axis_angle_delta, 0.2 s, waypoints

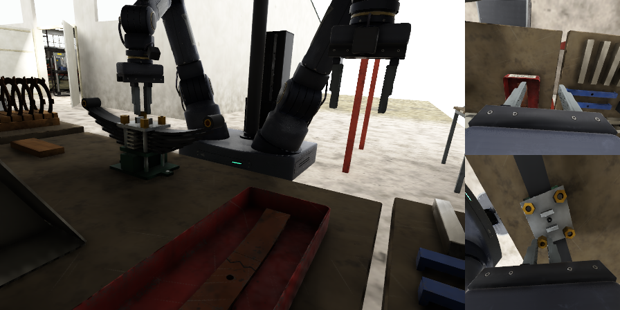R 391 -122 153, 0 0 -100, 97 -25 0, 18. L 393 415 222, 0 0 -100, -1 100 0, 66. Base. Camera 914 484 258, -82 -49 -28, -53 85 5

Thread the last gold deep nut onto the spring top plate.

right position: 0.0 0.0 -0.1; rotation: 0.00 0.00 -1.00 28.7; gripper: 1.2
left position: 0.0 0.0 0.0
base: 0.0 0.0 0.0
